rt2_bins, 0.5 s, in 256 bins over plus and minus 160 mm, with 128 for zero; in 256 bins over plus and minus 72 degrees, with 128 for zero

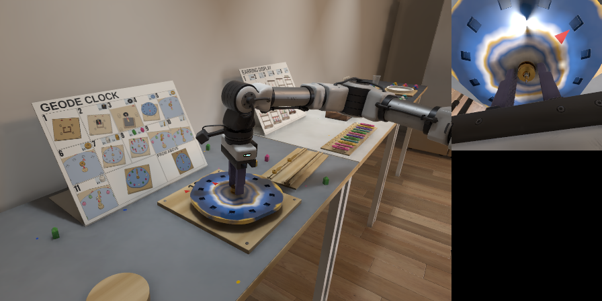R 685 314 62, 1 0 -100, 94 -34 1, 33. Base. Camera 203 750 426, 71 -59 -38, -63 -77 1

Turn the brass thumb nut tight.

0 128 128 128 128 128 118 227 128 128 128
